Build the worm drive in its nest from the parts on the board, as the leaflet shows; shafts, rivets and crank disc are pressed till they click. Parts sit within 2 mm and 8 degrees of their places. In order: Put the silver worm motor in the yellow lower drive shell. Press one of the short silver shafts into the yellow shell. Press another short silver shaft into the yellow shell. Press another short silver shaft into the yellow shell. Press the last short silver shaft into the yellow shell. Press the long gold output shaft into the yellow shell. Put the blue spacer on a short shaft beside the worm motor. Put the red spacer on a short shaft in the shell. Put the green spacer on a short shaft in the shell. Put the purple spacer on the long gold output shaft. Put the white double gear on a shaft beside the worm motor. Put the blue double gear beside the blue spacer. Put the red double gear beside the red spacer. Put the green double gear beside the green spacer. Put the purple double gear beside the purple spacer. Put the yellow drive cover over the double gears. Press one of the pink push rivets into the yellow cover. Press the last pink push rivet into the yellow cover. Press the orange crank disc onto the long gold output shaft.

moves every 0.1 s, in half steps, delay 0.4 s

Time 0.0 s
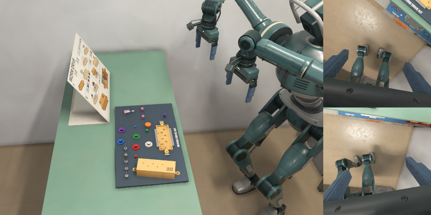C541 R553688565499600500455499590110e590634630 L576681481500600500454501589110e637637440

hold
B501501499
B505504497
B509508494
B514513492
B519517489
B523520486
B527523484
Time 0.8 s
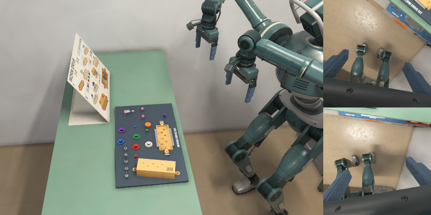C541 R553688563499600500456500590110e590634628 L575681480500600499455501589110e635637438

B530526482
B533529480
B536531478
B539533476
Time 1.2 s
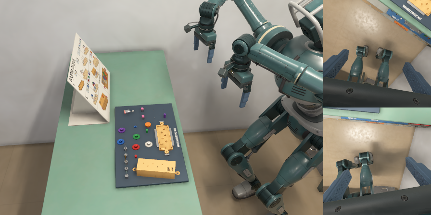C541 R549688557499600500459500591110e589634622 L569681473500600499458501591110e629637431

B541535475
B542536475
B542536475
B542536474
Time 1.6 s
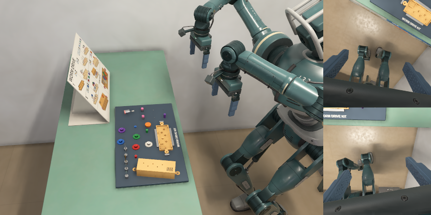C541 R543688547499600500465500594110e587634610 L557681461500600499464501593110e615637416

B542537474
B542536475
B541535476
B538533477
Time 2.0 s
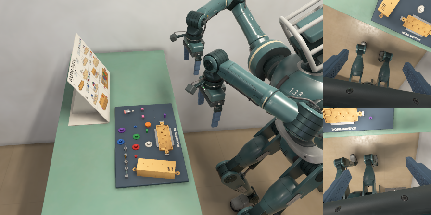C541 R534688534499600500473499596110e583634594 L541681448500600499471501596110e596637398

B536531478
B533528480
B530526482
B526523484
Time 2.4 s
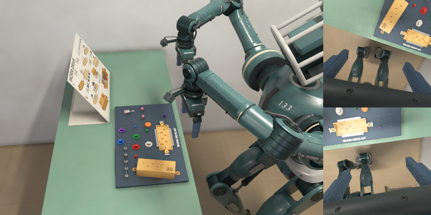C541 R524688522499600500480499598110e578634578 L525681436500600500479501598110e576637382

B522520486
B518516489
B514512491
B510508494
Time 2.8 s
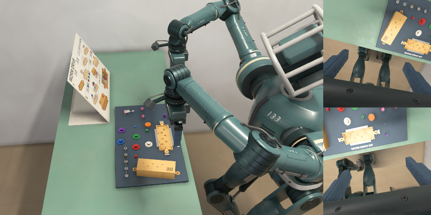C541 R516688514499600500486499599110e573634566 L512681428500600499485501599110e558637370

B505504497
hold
hold
L512500485
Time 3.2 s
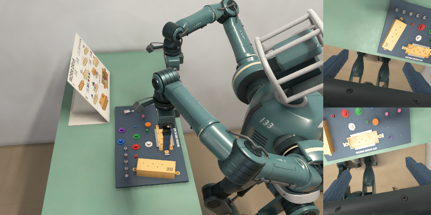C541 R512688510499600501489499599110e570634559 L504681424500600500488500599110e548637364

L520500466
L530500451
L537500444
L539500440
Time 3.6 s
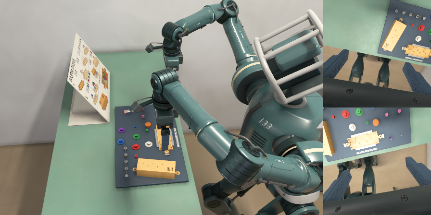C541 R512688510499600500490499599110e569634558 L504681424500600499488501599110e547637364

L540500438e537504442
L539500440e541504444
L539500440e541508446
L537500440e542512449
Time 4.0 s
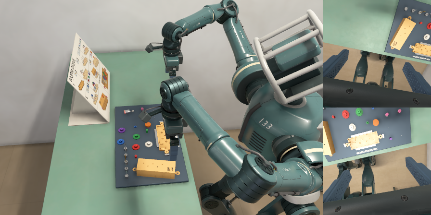C541 R512688510499600500489500599110e569634558 L512681411500600500488500599110e553639349

L537500440
L539500440
L537498442
L532500451
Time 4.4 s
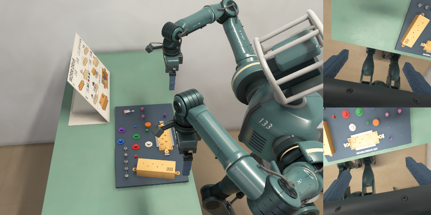C541 R512688510499600500490500599110e569634558 L520681399500600500488500599110e560640340

L522500464
L512500481
hold
L500500500
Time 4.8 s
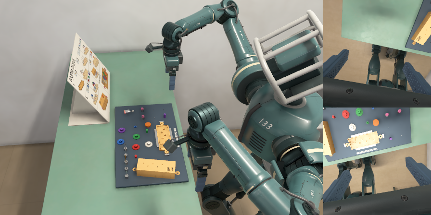C541 R512688510499600500489500599110e569634558 L528681386500600500488500599110e570644329

hold
hold
hold
hold
R500500504500502500500
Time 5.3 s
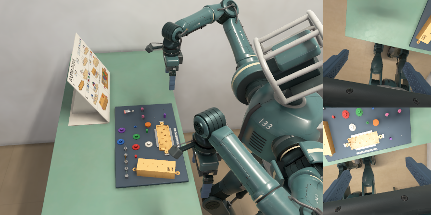C541 R512688510499600500490499599110e569634558 L530681383500600500488500599110e574646325

R501500512500506502500
R499500522500510502500
R500500530498514502500e520506514
R502500538498518502500e526506517
R505502545498520504500e530514520
R504506549496524504500e533522524
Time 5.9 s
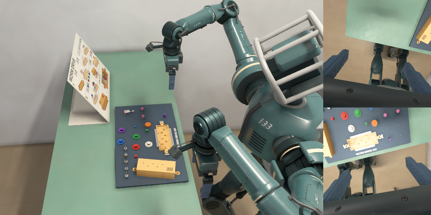C541 R512688512498600500494499600110e571635560 L530681383500600500488500599110e574646325

R506510551494526503500e533528526
R508514553494528501500e535530526
R512520554494530501500e533536526
R512524550492530499500e533542528
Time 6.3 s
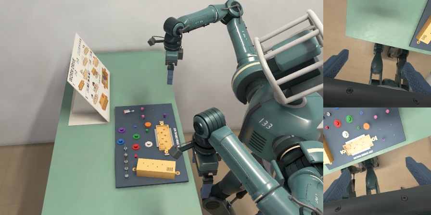C541 R512688522496600498509503600110e577639564 L530681383500600500488500599110e574646325

R511532544490528499500e527550527
R510538537488528499500e523554525
R509544527486526496500e518558522
R506548517487522494500e508562519
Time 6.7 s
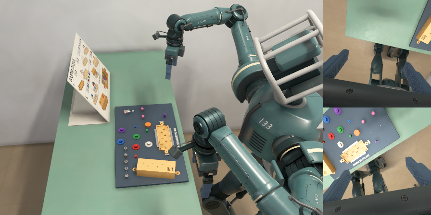C541 R515693533494600493531509595110e585647570 L530681383500600500488500599110e574646325

R502552504487520492500e498566516
R497554492489516493500e489562511
R494552481489512493500e481564508
R492550469491510493500e473560505
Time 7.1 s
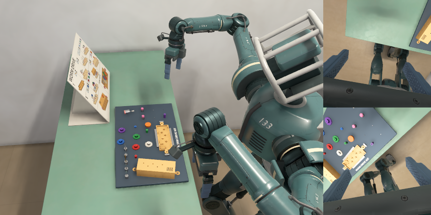C541 R516701539494599484547517587110e588657575 L530681383500600500488500599110e574646325

R487546458493506493500
R484542452495502491500e456550495 Le500502500
R482536448
R479530441501498494500e441532487
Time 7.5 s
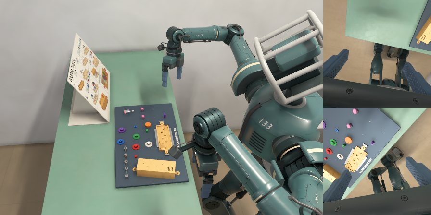C541 R516712536497597476558521579110e587671577 L530681383500600500488500599110e574646325

R483526442505496495500e442524483
R482516448508496497500e444512481
R484512450510494499500e446506480
R483508454510494501500e448496478
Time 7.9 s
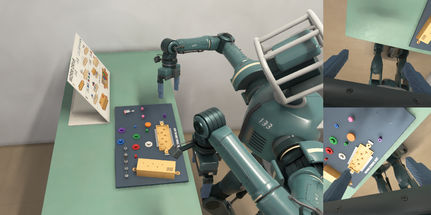C541 R512721525502596473560521577110e578682576 L530681383500600500488500599110e574646325

R485506458512496501500e452490478
R486502464514496502500e456488479
R489500471514496502500e458486477
R489500477514496504500e468486482
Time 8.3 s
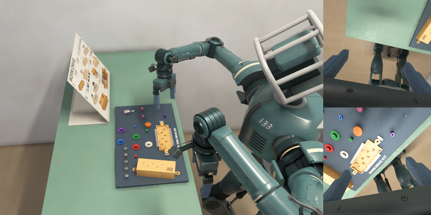C541 R508725513505598481557513581110e562685571 L530681383500600500488500599110e574646325

R490498481511496505500e472482483
R492496485509498505500e475480487
R493496487510498503500e484484486
R493498491508498503500e485486488
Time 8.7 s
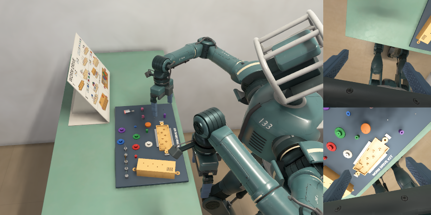C541 R505725507504599490555506583110e555682567 L530681383500600500488500599110e574646325

R495498495506500503500 Le504494500
hold
hold
hold
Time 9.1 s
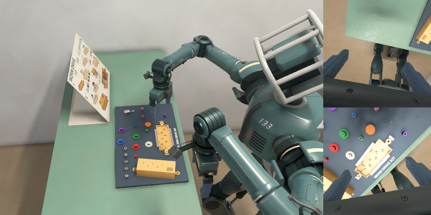C541 R503724503501600498553501585110e549679563 L530681383500600500488500599110e574646325

hold
hold
R494492503500510500497
R485486510500524500489
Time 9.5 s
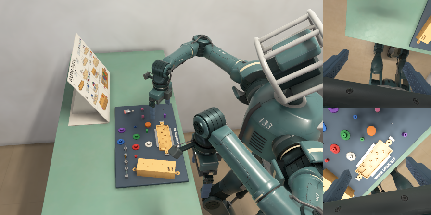C541 R503724503500600500553500585110e548677562 L530681383500600500488500599110e574645325

R472488519500544500500
R460496530500566500488
R451500537500582500500
R447500540500590500486
R445498542500592500500
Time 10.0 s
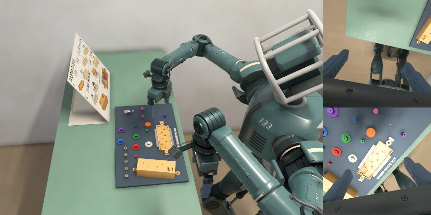C541 R500722504500600500563500577099e548677562 L530681383500600500488500599110e574645325

R443500542500594500487
R443500542500594500500
R443500542500594500487e482492484
R443500542502594500500
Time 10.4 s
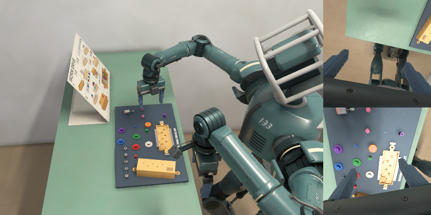C541 R491722511500600500594500533079e547677561 L530681383500600500488500599110e574645325

R445500542502594500487
R445508542500594500500
R445520542502590500493
R454548533502574500500
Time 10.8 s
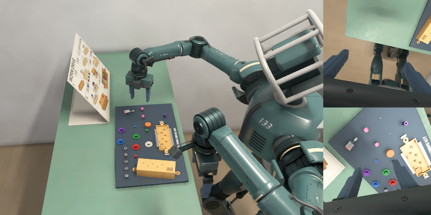C541 R479722521500600499593500463057e543677558 L530681383500600500488500599110e574645325

R467572522502552502500
R482574514502528502500
R493564505500510502500
R500556500
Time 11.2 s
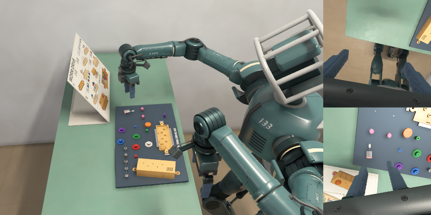C541 R467724530500600500546500411039e538677553 L530681383500600500488500599110e574645325

R500550500500500500500
R500542500
R500534500
R500520500
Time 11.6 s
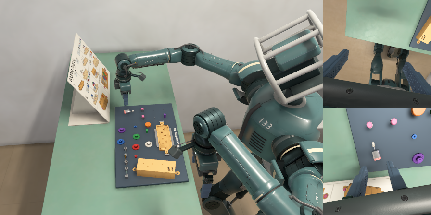C541 R462739534499600500522501402039e536682550 L530681383500600500488500599110e574645325

hold
hold
hold
hold
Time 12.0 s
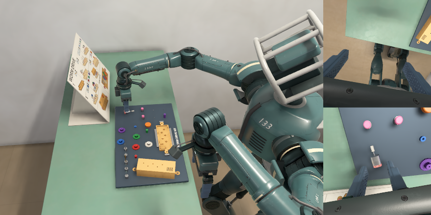C541 R462748534500600500522501402039e535686550 L530681383500600500488500599110e574645325

R502510502500496500493
R506520503502494500491
R504524502
R502522502500498500500
R500514500
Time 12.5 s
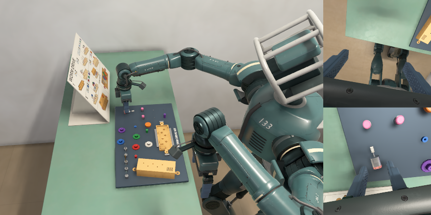C541 R462749534499600500522501403038e535687550 L530681383500600500488500599110e574645325

hold
hold
R500500500500500500470
hold
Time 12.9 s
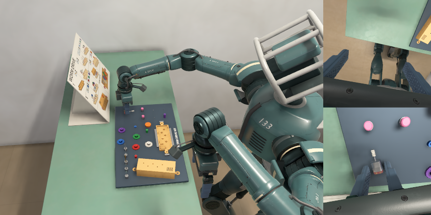C541 R463754534500600501525501403030e536689550 L530681383500600500488500599110e574645325

hold
hold
hold
hold
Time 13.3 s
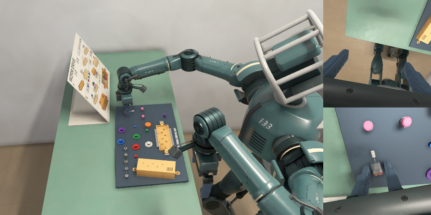C541 R463754534499600501525501403020e536689549 L530681383500600500488500599110e574645325

R502482498500498500500
R507466493500494500500
R521460474500480500500
R538466452500464500500
R552478434500452498500
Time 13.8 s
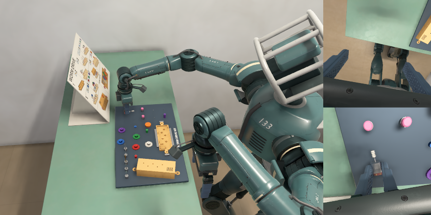C541 R463754534499600501525501403019e536689549 L530681383500600500488500599110e574645325

R561492423500444498500e514492516
R564500419500440498500e511492511
R566502419498438498500e504496504
R566502419498438498500
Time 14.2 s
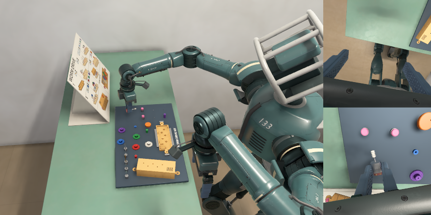C541 R468746527499600501544502410019e539685554 L530681383500600500488500599110e574645325

R566502417498438500500
R566502417500438498500
R564500419500440498500
R562500421500442498500
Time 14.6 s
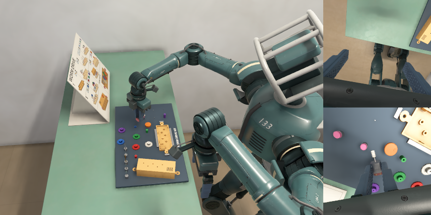C541 R482746509499600501579501439019e541684556 L530681383500600500488500599110e574646326

R559502426500444500500
R547504443498456500500
R533506460498470498500
R517514478500484498500
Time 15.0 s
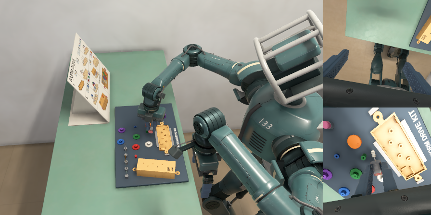C541 R495746493499600501597501476019e539685553 L530681383500600500488500599110e574645326

R505522493
R500516500
hold
hold
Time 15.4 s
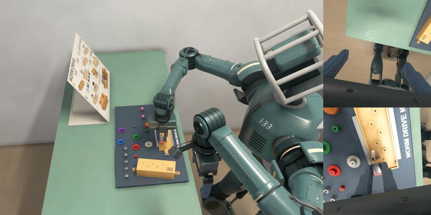C541 R505747480499600501600501509019e535686549 L530681383500600500488500599110e574645326

R500508500
R500516500
R500516500500500502500
R500510500
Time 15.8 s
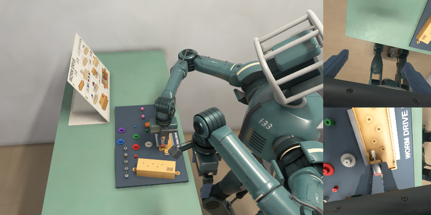C541 R506750479500600501599500512019e534688548 L530681383500600500488500599110e574645326

R500506498
R500506496
R501506494
R500504498
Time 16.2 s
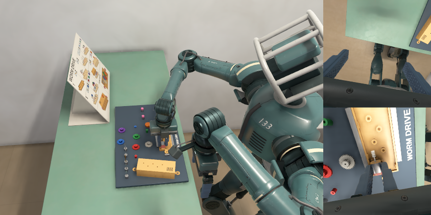C541 R506753479499600501599501512019e534689548 L530681383500600500488500599110e574645326

R500502500498500500500e500494500
R500504502
hold
hold
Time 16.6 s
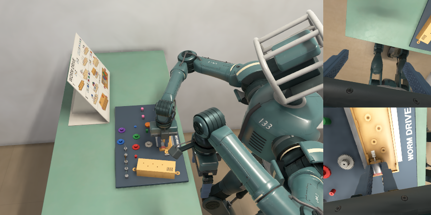C541 R506753478499600501599501512019e534689547 L530681383500600500488500599110e574645326

R500504502500500500510
R500504502500500500507
hold
hold
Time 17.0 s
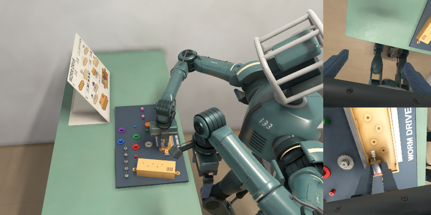C541 R506754478499600500599501512019e534688548 L531681383500600500488500599110e574645325

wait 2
R500488500
R496468498
R486444484
R472432468
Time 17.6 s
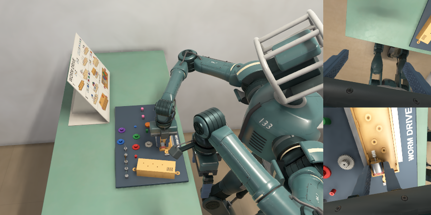C541 R506754479499600500599501512026e534688548 L530681383500600500488500599110e574645325

R456446448
R441470433
R434488424
R431496421
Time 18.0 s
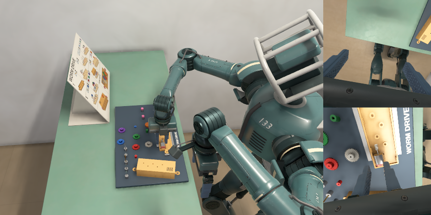C541 R504745476499600500599501512026e533686547 L530681383500600500488500599110e574645325

R431500421
R431502423
R432502426
R438502430500500500503
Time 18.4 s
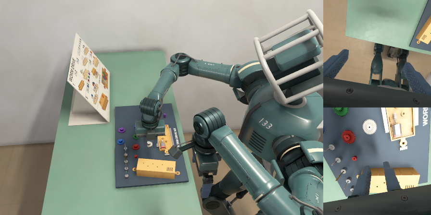C541 R491739461499600501599500512026e524683532 L530681383500600500488501599110e574645325

R452504444
R466508462
R480516482
R493524495
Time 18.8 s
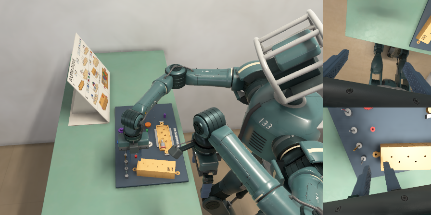C541 R474739443500600501599500511029e518683504 L530681383500600499488501599110e574645325

R498518500
hold
hold
hold
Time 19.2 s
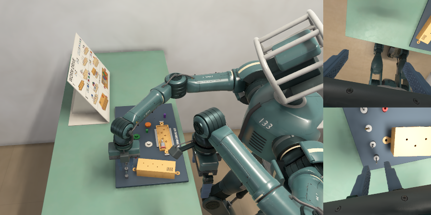C541 R470741438500600501599500511029e518684495 L530681383500600500488500599110e574645325

R500508502500500502489
R500518502500500502485
R500526502
R498530500
R500530500
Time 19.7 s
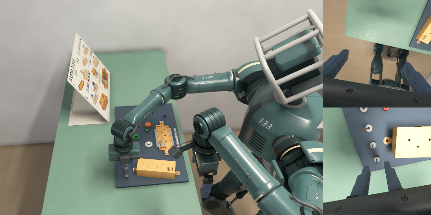C541 R470743438500600501599500512029e518685495 L530681383500600500488500599110e574645325

R500524500
R500514502
hold
R500500500
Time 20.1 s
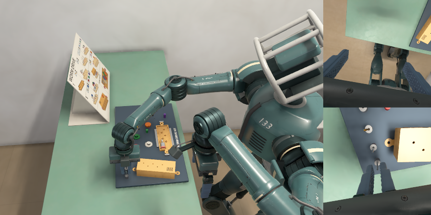C541 R469748438499600501599501512014e518687495 L530681383500600500488500599110e574645325

R500500500500500500486
hold
R500500500
hold
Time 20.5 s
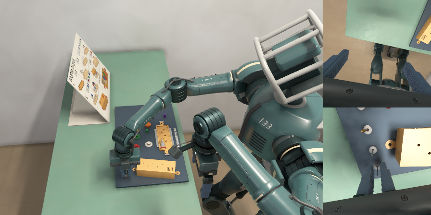C541 R470751438499600501599501512014e518689495 L530681383500600500488500599110e574645325

hold
hold
R500482500
R500462500
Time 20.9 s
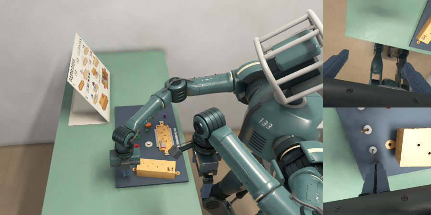C541 R470751438499600501599501512002e518689495 L530681383500600500488500599110e574645325

R505444507
R514438518
R530456538
R546480556
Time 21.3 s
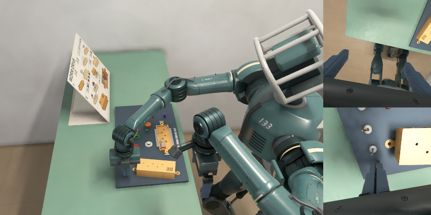C541 R470749438499600501599501512002e518688495 L530681383500600500488500599110e574645325

R558496571
R565500580
R569502583
R569502583
